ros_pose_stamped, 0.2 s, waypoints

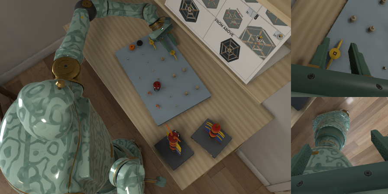R 281 -159 293, 0 0 -100, 0 -100 0, 110. L 482 483 88, 46 -55 -69, -76 -65 0, 36. Base. Camera 399 -243 1187, -6 40 -92, 99 -10 -11
right_pose: {position: {x: 0.2815, y: -0.1592, z: 0.2929}, orientation: {x: 1.000, y: 0.000, z: -0.001, w: 0.001}}
right_gripper: {position: 0.1100}
left_pose: {position: {x: 0.4820, y: 0.4829, z: 0.0882}, orientation: {x: 0.835, y: -0.387, z: 0.355, w: 0.166}}
left_gripper: {position: 0.0361}
base: {forward: 0.0000, left: 0.0000, turn_left: 0.000}

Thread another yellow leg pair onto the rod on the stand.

right_pose: {position: {x: 0.2817, y: -0.1594, z: 0.2928}, orientation: {x: 1.000, y: 0.000, z: -0.001, w: 0.001}}
left_pose: {position: {x: 0.4837, y: 0.4827, z: 0.0757}, orientation: {x: 0.835, y: -0.387, z: 0.354, w: 0.165}}
base: {forward: -0.0001, left: 0.0002, turn_left: 0.000}
